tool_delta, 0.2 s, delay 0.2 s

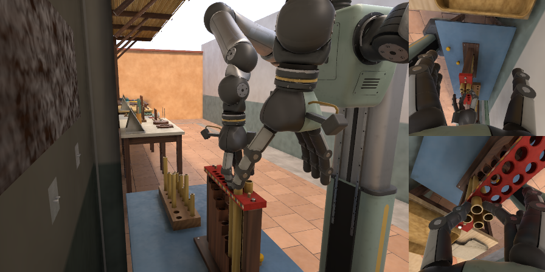R 77 251 668, 2 100 1, 47 -2 88, 16, tips 0 -18 145, 23 82 143, 0 16 146, -23 82 143. L 127 151 425, -4 99 16, -95 1 -30, 126, tips 0 76 145, 23 -74 147, 0 -74 147, -23 -74 147. Base. Camera 567, 0 20 98, 100 0 0

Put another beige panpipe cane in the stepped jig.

R500500494500500500503t500499500i500500500m500501500r500501500 L500500500 B500500500
